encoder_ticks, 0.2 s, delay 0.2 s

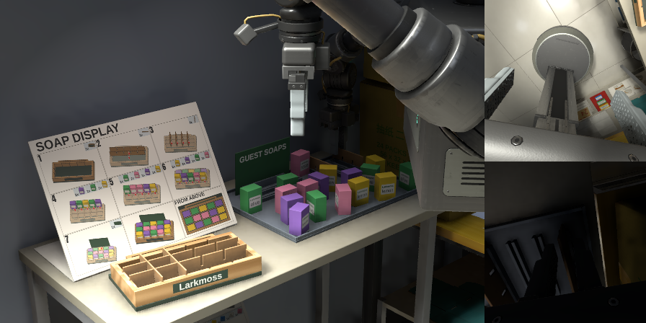R joints 61 79 -115 42 -44 31 -67, 247 -831 46, 0 -1 -100, -70 -72 1, 20. L joints 129 10 -86 131 -69 35 -140, 313 50 428, 0 0 -100, 0 -100 0, 110. Torso joints 873. Base. Camera 259 1253 821, 11 -92 -36, -99 -11 -2
2737,2943,740,2531,1553,2406,1290,20,3516,2157,1073,3542,1258,2446,454,110,873,0,0,2048

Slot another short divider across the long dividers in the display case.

2739,2943,739,2529,1550,2407,1288,0,3516,2157,1073,3543,1258,2446,454,110,873,0,0,2048
